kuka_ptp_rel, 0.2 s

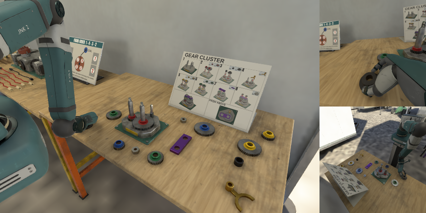R joints -40 72 129 -78 61, 373 308 21, 6 73 -68, 100 -8 0, 31, tips 15 15 124, 15 79 125, 6 43 74. Torso joints 763. Base. Camera 105 -408 529, 63 57 -53, 66 -75 -2

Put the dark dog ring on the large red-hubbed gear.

PTP_REL {A1 0.00, A2 0.09, A3 -0.14, A4 0.05, A5 0.00}
GRIP(30.9)
SET_thumb({thumb_x 0.0, thumb_y -0.6, thumb_z -0.1})
SET_index({index_x 0.0, index_y -0.2, index_z -0.1})
